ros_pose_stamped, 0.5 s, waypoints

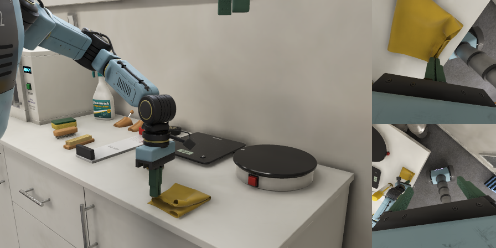R 420 37 459, 0 0 -100, 0 -100 0, 110. L 290 323 33, -5 -9 -99, -50 -86 11, 1. Camera 325 -475 432, 5 96 -27, 100 -6 -1
right_pose: {position: {x: 0.4199, y: 0.0374, z: 0.4589}, orientation: {x: -1.000, y: 0.000, z: 0.000, w: 0.000}}
right_gripper: {position: 0.1100}
left_pose: {position: {x: 0.2901, y: 0.3226, z: 0.0333}, orientation: {x: 0.965, y: -0.258, z: -0.015, w: 0.051}}
left_gripper: {position: 0.0014}

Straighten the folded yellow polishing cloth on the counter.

left_pose: {position: {x: 0.2879, y: 0.3197, z: 0.0197}, orientation: {x: 0.965, y: -0.259, z: -0.015, w: 0.051}}
left_gripper: {position: 0.0005}
